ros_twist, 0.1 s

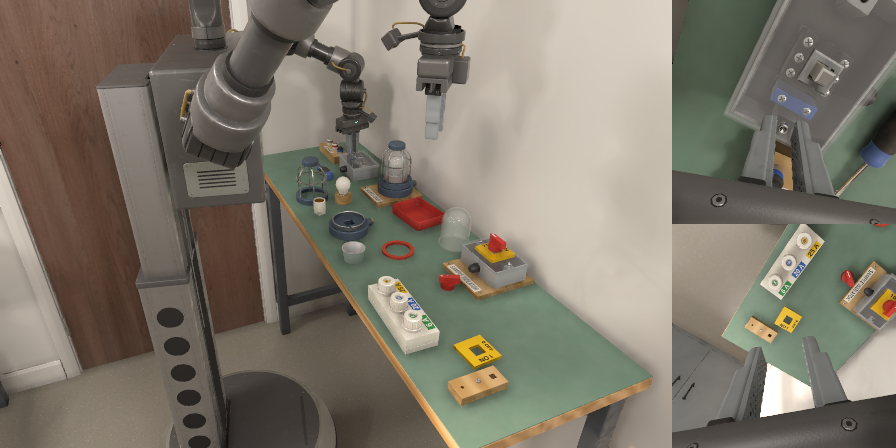R 421 -310 1299, 0 0 -100, 48 88 0, 32. L 435 571 914, 0 0 -100, -88 -47 0, 14. Base. Camera 151 -1085 1585, 11 86 -50, 99 -14 -2

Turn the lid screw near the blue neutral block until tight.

right_twist: {linear: {x: 0.000, y: 0.000, z: 0.000}, angular: {x: 0.00, y: 0.00, z: 0.00}}
right_gripper: {position: 0.032}
left_twist: {linear: {x: -0.005, y: -0.001, z: -0.002}, angular: {x: 0.00, y: 0.00, z: 2.18}}
left_gripper: {position: 0.014}
cmd_vel: {linear: {x: 0.000, y: 0.000}, angular: {z: 0.00}}
